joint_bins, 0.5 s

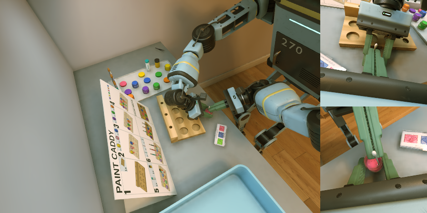R joints 97 10 -94 49 -57 98 -121, 468 -55 20, -71 27 -65, 36 93 -1, 35. L joints 109 7 -125 117 2 -84 -62, 466 -44 58, 84 -31 -44, -35 -94 0, 1. Torso joints 410. Base. Camera 818 270 683, -19 -56 -80, -90 43 -8

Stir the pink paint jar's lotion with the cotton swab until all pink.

128 128 128 128 128 128 128 72 125 122 132 122 131 127 125 0 128 128 128 128
